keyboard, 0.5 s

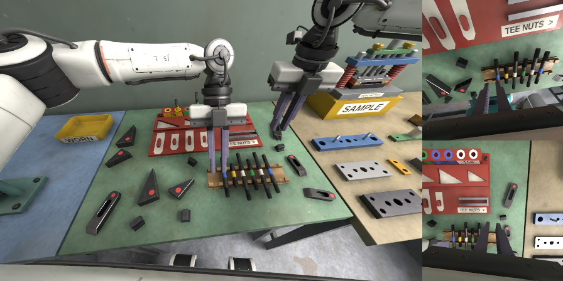R 197 276 309, -1 100 0, 100 1 -4, 18. L 19 331 202, 3 88 -48, 100 0 8, 18. Base. Head 3 48. Camera 392, 0 74 67, 100 0 0

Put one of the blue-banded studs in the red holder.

R> d9 f17 s7 L> d17 f9 w1 k5 l1
